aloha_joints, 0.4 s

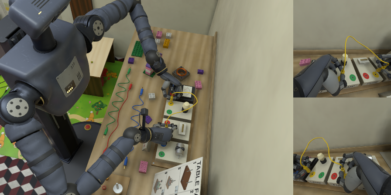R joints 55 28 -82 106 21 -40 106, 501 89 87, -5 76 -65, 100 8 1, 0, tips 19 35 106, 25 54 107, 6 45 62, -10 43 55, -22 42 50. L joints 23 79 -54 126 15 -29 117, 470 234 87, 24 -63 -74, -94 -35 -1, 2, tips 17 -34 107, 19 -57 109, 6 -45 63, -10 -42 56, -22 -42 51. Torso joints 684. Base. Camera 620 -492 1104, -21 55 -81, 91 41 4
[0.401, 1.387, -0.950, 2.204, 0.260, -0.499, 2.039, 0.02, 0.017, -0.034, 0.107, 0.019, -0.057, 0.109, 0.006, -0.045, 0.063, -0.010, -0.042, 0.056, -0.022, -0.042, 0.051, 0.962, 0.486, -1.435, 1.854, 0.367, -0.704, 1.857, 0.00, 0.019, 0.035, 0.106, 0.025, 0.054, 0.107, 0.006, 0.045, 0.062, -0.010, 0.043, 0.055, -0.022, 0.042, 0.050, 0.684, 0.000, 0.000, 0.000]

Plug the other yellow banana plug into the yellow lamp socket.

[0.399, 1.386, -0.950, 2.199, 0.257, -0.495, 2.039, 0.00, 0.020, -0.058, 0.090, 0.024, -0.033, 0.089, 0.006, -0.045, 0.063, -0.010, -0.042, 0.056, -0.022, -0.041, 0.051, 0.962, 0.486, -1.435, 1.854, 0.366, -0.705, 1.857, 0.00, 0.021, 0.047, 0.101, 0.021, 0.043, 0.100, 0.006, 0.045, 0.063, -0.010, 0.042, 0.056, -0.021, 0.042, 0.050, 0.684, 0.000, 0.000, 0.000]
